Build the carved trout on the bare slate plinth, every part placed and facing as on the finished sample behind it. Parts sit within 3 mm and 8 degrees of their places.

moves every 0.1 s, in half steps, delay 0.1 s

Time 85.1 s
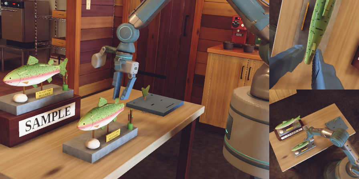C516 R491598556489599491414495551020e565468553

R525478575
R530502597502500497500
R531512607502500497500
R531512607504500498500
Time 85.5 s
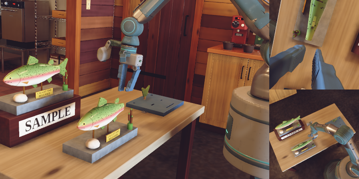C516 R495595573491599492414496551020e569465560

R533512604504500498500
R533512604504500498500
R532512606504500498500
R532512606504500498500
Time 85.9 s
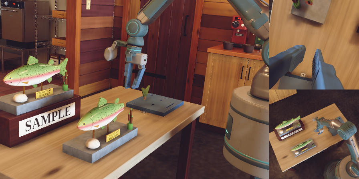C516 R502598595493600494414497551020e570467572

R530512605504500498500
R531512603505500496503
R531510603
R531512603504502498500
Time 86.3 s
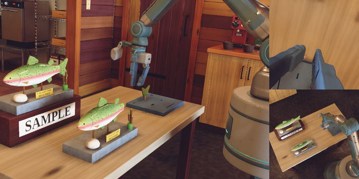C516 R508601618495600496414498551023e572471583

R530512605504502498500
R531512603504500498500
R531512603504500498500
R531512603504500498500
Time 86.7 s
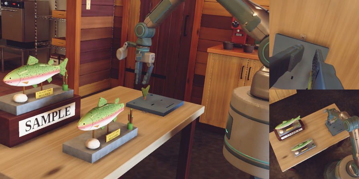C516 R514604640497600497414499551023e573477595

R531512603505500496500
R531512600
R527512591504500498500
R522514572
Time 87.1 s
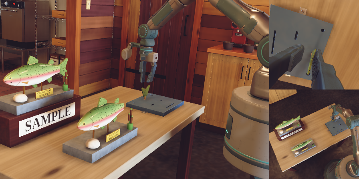C516 R521607662499600499414500551023e576486606

R513520540
R506520513
R502510501503500499500
hold
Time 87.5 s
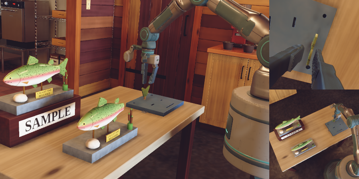C516 R523611671500600499414500551023e576493612

hold
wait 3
R501496494
R500496493
hold
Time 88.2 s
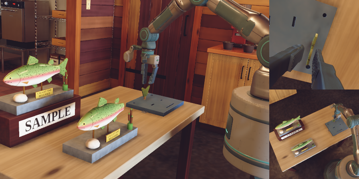C516 R523611670500600500414500551023e576493612

hold
hold
R503506499502500501500
R504516498
R502534497503500499500
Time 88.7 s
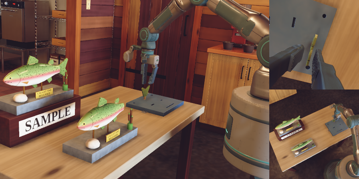C516 R523612670499600500414499551023e576493612

R502546497503500499495
R502552497
R502548497500500500491
R504536498
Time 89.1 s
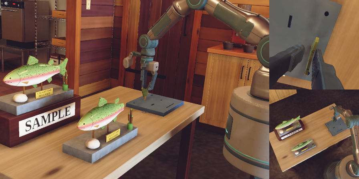C516 R523621670500600501414499551018e574498614

R505522496
R505508496
hold
hold
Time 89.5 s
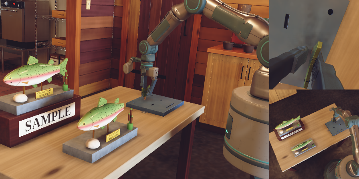C516 R523627670500600501414499551014e573502615

R501496498502500501486
hold
hold
hold
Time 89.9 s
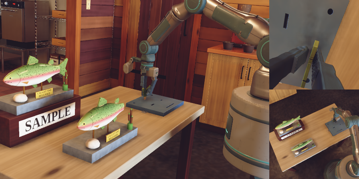C516 R523627670499600502414499551014e573501615

hold
hold
R501494498
R501484498
R499470495499500502500
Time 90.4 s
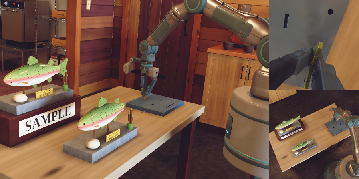C516 R523627670500600502414499551005e573501615

R496458476491502507500
R492454455483502513500
R490464438475502518500
R488476427470504522500
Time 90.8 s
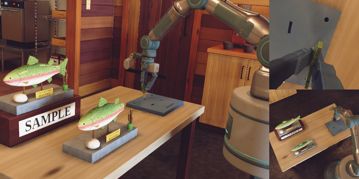C516 R522620666495600496415498552005e575495613

R485484421467504524500
R485482421467504524500
R486484419467504524500
R485482421467504524500
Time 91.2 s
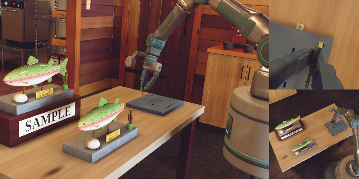C516 R519616650479595476416496555005e579490613

R485482421466504526500
R485480421466504526500
R485480421467504524500
R485480421467504524500
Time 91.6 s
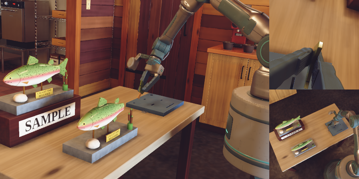C516 R516613634463582456419495558005e581489614

R486482422467504524500
R486480422467504524500
R486480422467504524500
R486480422466504526500
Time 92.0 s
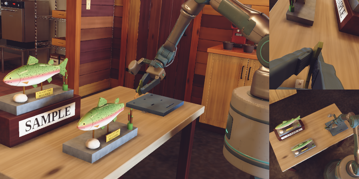C516 R513609618449563441421495562005e580491615

R488480423466504526500
R487478425467504524500
R487478425467504524500
R487478425467504524500
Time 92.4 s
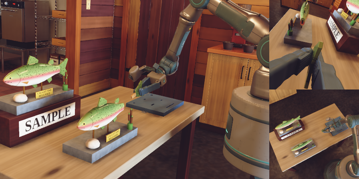C516 R510606603439538430424496565005e577496615

R489480426467504524500
R489480426467504524500
R489484426467504524500
R487494425469504524500
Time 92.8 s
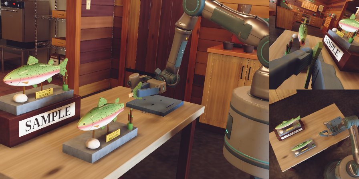C516 R507602587433510427426499568005e571505614

R486518431474502520500
R486538442483502513500
R490540462490502508500
R495530478
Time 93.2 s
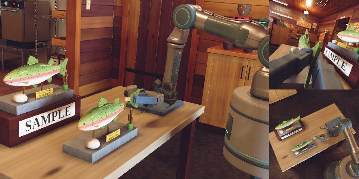C516 R503605573432487428427502569005e561520610

R499516490500500500500
hold
hold
hold
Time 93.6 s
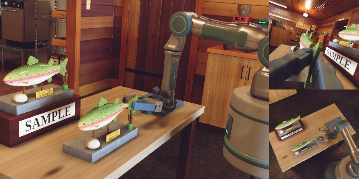C516 R502609571431485429428502569005e559526608

hold
R500500496501500498500
R499500495
R500500493499500497500
R498498492
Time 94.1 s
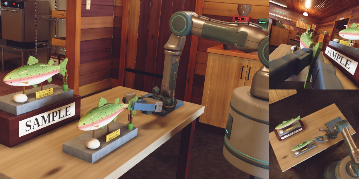C516 R502610571431486429428502569005e558525608

R496498491
R499498490
R503498490
R506498494500498500500
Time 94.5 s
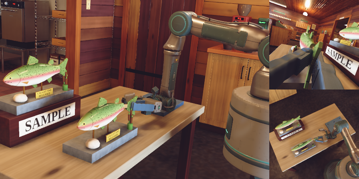C516 R501610569431486429428503569005e558525607

R503500495502494501500
R499502497504490500500
R497500498505486499500
R495496497509482496500
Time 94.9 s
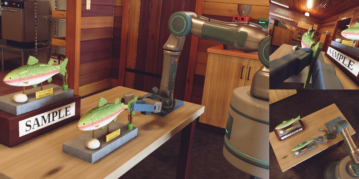C516 R502610569434487426425502566005e558526607

R494496494513484494500
R492494493513486494500
R492496490510486495500
R491496492509488496500
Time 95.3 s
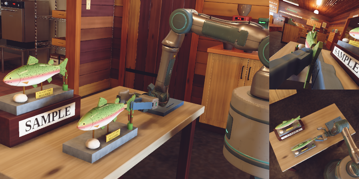C516 R501609569443494418418500557005e558522607

R492496493508490495500
R493496491507494497500
R496498488
R497498486500500500500
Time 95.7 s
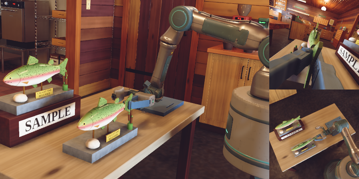C516 R499609568449500414414500551005e557520605

R497498489
R496498491
R496498488
R496498488
